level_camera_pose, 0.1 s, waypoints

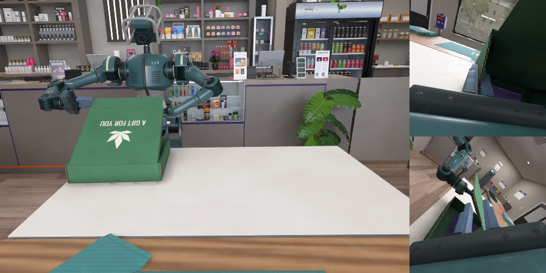R -531 211 1235, 100 0 2, 1 -85 -52, 21. L -197 301 1170, 9 -10 -99, -99 -10 -8, 3. Base. Camera 472, -1 30 95, 100 2 0
R367553559600500502501415448021 L451575543509490401401490492003 B500500500

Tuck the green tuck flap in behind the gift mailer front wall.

R369553559600500502501414448018 L451575543510491401401490491005
